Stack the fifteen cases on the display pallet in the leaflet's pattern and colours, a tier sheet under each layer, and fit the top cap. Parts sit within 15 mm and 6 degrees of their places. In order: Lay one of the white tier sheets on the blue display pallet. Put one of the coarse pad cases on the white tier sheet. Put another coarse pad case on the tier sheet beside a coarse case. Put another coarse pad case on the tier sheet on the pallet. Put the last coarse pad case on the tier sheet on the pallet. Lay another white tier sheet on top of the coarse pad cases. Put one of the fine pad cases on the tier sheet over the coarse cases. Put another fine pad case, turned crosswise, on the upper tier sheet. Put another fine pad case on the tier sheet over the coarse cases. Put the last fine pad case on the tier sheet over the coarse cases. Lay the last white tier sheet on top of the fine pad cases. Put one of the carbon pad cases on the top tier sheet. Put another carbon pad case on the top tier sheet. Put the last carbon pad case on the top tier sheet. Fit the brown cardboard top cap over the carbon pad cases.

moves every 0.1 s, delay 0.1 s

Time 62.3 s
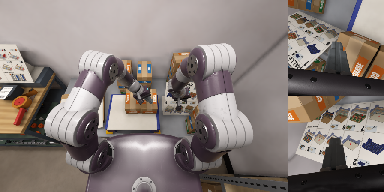C558 R571664344552585511415552502000e544552309 L517666342557582490418556489000e472562311 E500558

R543493486482500504500 L544492485495501508500
R544495486484501507500 L545494485497502508500
R544497486486502510500 L546495485499502507500
R545498486489502514500 L546496485501502507500
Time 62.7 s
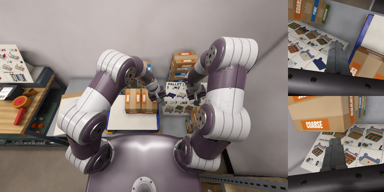C558 R590661338545589488411544490000e558551311 L536664336545587483411544487000e485561308 E500558

R546498485493503516500 L546497485503502507500
R546498484498504516500 L546497485505501506500
R546498485502504517500 L545496484506501505500
R545498485506503516500 L544496484507501503500
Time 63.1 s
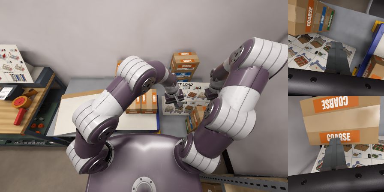C558 R607661333524595479403522491000e572552308 L553663331536592485407535491000e495563304 E500558

R544498485509502514500 L542497485508500502500
R540498486511501512500 L537498487508500501500
R535498488512501509500 L532498489507500500500
R525498491509500506500 L523498491506500500500
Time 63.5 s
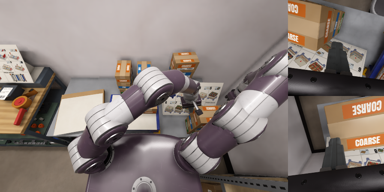C558 R627661327498600492400498497000e591556299 L573662325531595496405531495000e507568296 E500558

R516498494506500503500 L515498494504500500500
R507498497503500501500 L506498497502500499500
L501499499
R499499500
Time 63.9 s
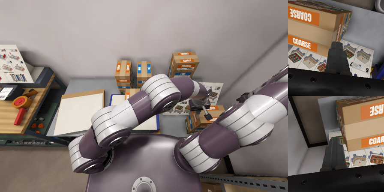C558 R634661325493600500400493497000e594558296 L579662323531595501405531497000e509569294 E500558

hold
L499499499
hold
R498499498 L498499499
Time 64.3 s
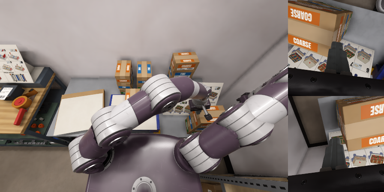C558 R634661325493600499400493497000e595558296 L579662323531595501405531497000e510569294 E500558

L497498499
R498498498
hold
hold
